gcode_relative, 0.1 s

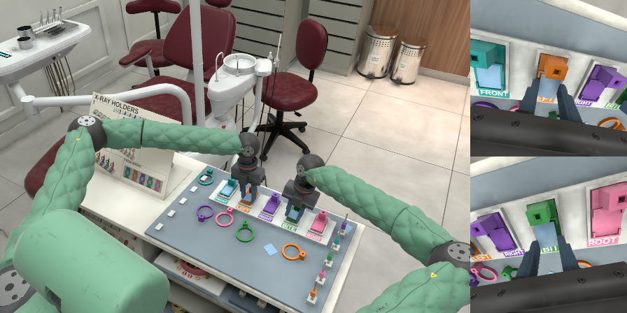R 800 -82 57, -12 12 -99, 0 -99 -12, 30. L 811 93 52, -11 -12 -99, 2 -99 12, 30. Base. Camera -75 -323 1055, 68 36 -64, 48 -88 1

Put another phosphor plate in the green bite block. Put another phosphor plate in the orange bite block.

T1 G91 G1 X1.0 Y-0.7 Z-0.9 A0.0 B-0.1 C-0.2 S24.1
T2 G91 G1 X0.4 Y0.2 Z-0.3 A0.0 B-1.2 C0.0 S24.2
